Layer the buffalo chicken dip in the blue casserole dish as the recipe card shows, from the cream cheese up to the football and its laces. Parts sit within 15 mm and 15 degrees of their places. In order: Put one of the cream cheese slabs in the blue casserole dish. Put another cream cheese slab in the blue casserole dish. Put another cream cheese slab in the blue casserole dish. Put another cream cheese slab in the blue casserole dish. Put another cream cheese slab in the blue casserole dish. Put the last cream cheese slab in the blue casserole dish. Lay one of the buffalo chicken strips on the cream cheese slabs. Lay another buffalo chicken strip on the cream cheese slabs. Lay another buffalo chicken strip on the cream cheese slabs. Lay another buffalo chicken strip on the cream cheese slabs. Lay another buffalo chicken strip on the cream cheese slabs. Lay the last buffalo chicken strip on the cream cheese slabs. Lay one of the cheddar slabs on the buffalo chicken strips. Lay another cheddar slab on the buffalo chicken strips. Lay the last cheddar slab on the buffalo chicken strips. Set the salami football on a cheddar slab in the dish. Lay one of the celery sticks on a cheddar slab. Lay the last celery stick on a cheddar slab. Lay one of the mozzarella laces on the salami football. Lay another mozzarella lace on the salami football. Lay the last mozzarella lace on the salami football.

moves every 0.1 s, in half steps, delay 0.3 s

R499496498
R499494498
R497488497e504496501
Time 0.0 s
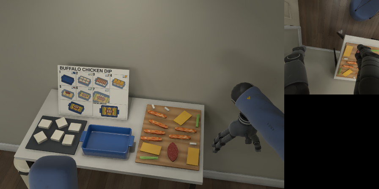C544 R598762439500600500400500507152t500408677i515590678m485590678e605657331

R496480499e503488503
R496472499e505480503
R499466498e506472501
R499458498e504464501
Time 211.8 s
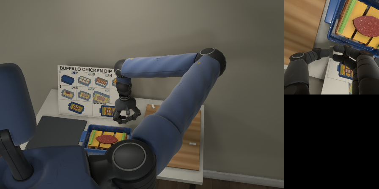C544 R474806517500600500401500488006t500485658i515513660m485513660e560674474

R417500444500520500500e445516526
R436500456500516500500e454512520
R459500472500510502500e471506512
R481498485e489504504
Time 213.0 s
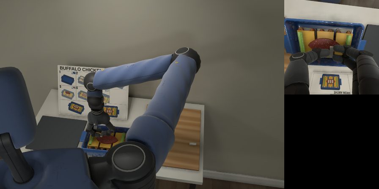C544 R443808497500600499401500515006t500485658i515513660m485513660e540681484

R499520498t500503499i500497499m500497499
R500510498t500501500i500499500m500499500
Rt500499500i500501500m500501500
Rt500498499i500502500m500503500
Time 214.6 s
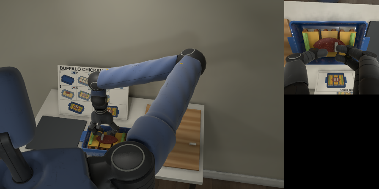C544 R450805497500600500403500523022t500477658i515521660m485521660e547680481

R600502494499538498500e583498443
R600502494498536500500e580492440
R600500492500536500500
R600500492500538498500
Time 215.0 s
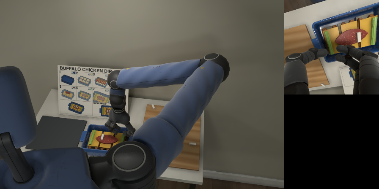C544 R472804495500600501413499549023t500477658i515522660m485522660e567679469

R602502493500538498500
R600502492500536500500
R600500492500536500500e564492429
R602500495500538498500
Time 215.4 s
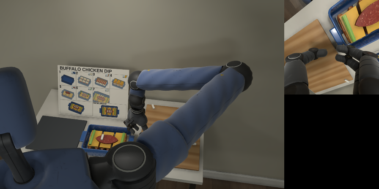C544 R495805494500600500430500572023t500477658i515522660m485522660e584678455

R600500494500536498500
R600502492500536500500
R602500493500538500500
R602500493500538498500
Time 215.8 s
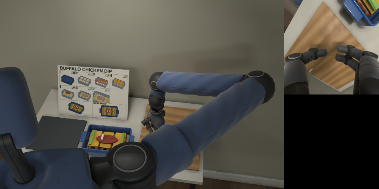C544 R517806493500600500454500589023t500477658i515522660m485522660e599677439

R602502493500536498500
R598504494500536500500
R594512495500536500500
R586522493500532498500
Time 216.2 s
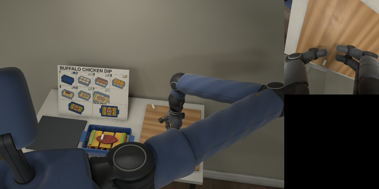C544 R540807492500600500481500598023t500477658i515522660m485522660e609676424

R557528495500520498500
R526526496502510499500
R507514497
R499502498
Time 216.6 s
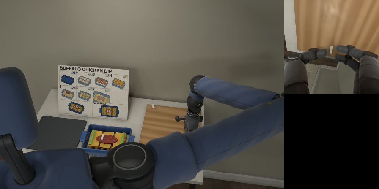C544 R562810491500600499507501600023t500477658i515522660m485522660e615676412

hold
R499496496
hold
hold
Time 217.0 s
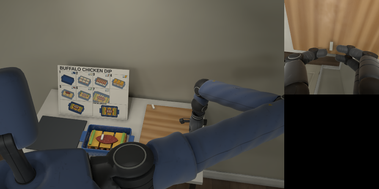C544 R565815491500600500512500599023t500477658i515522660m485522660e615676411

R499510498e495498513
R499524498500502502500
R498536500500504502500
R499544498500504500500t500506500i500496500m500496500
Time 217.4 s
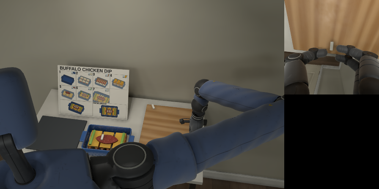C544 R565815491501600500512500599023t500477658i515522660m485522660e616676411

R499536498i500495500m500495500
R497520495t500506500m500495500
R497506495i500495500m500495500
Rt500502500i500495500m500495500
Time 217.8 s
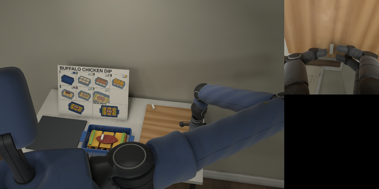C544 R565823491500600499514501599022t500477658i515522660m485521660e614678415

Rt500502500i500495500m500495500
Rt500503500i500495500m500495500
Rt500499500i500499500m500499500
Rt500501499i500499499m500499499
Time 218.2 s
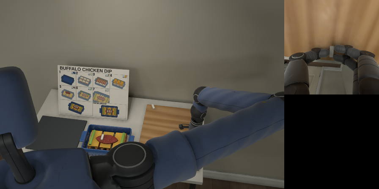C544 R565826490500600500514500599010t500483658i515516660m485515660e613678416

Rt500502498i500499498m500498498
R499494498
R499488498t500503499i500498499
R499480498
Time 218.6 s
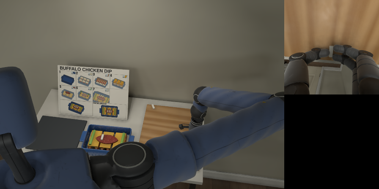C544 R565826491500600500514500599008t500483659i515513660m485513661e613678416

R499460498
R494438499500498500500t500503498i500498499m500497499
R476420498500490500500i500497499
R453414499500480500500t500504498m500496499
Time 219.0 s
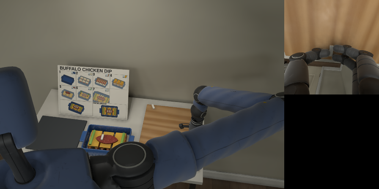C544 R565824491500600500514500599005t500485658i515512659m485512659e614678415

R430436500499472498500i500496499
R415464503499466498500
R409486504498464500500m500496498e472500557
R409498502498464500500t500505498e467500562
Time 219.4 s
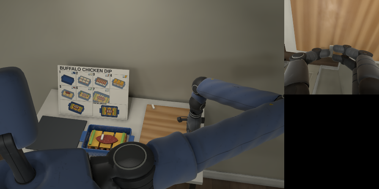C544 R560809491499600501506499600005t500485658i515512659m485512660e615675411

R408500499500462500500e465500562
R408500497500464502500e464508557
R410498500500464502500e459510560
R410502500498462500500e456508564
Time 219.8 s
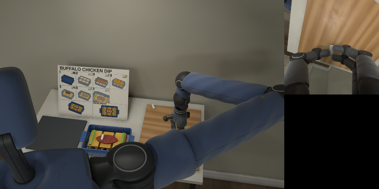C544 R541804492501600500480500598004t500485658i515512660m485512660e610675423

R407500501500462500500e452506565
R407500501500464502500
R410500500500464502500
R412500498500464500500
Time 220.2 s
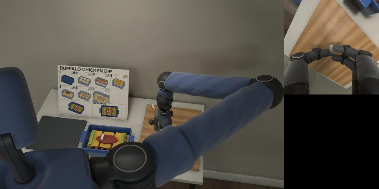C544 R521805492500600500453500588004t500485659i515512660m485512660e601676437

R410500500500464500500
R407500501501464502500e439502558
R409500502501464502500
R410500500500462500500
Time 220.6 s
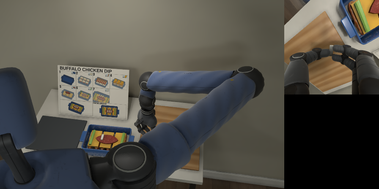C544 R501806493500600499430501571004t500485659i515512660m485512660e589678451

R410502498500462500500
R410500500500464500500
R411500502500466500500e427504549
R416500501502466500500e430500543
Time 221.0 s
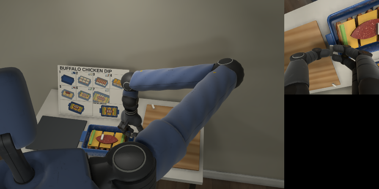C544 R481807494500600500413500549004t500485659i515512660m485512660e574679464

R434498499502474500500
R457498498500482500500
R480498497
hold
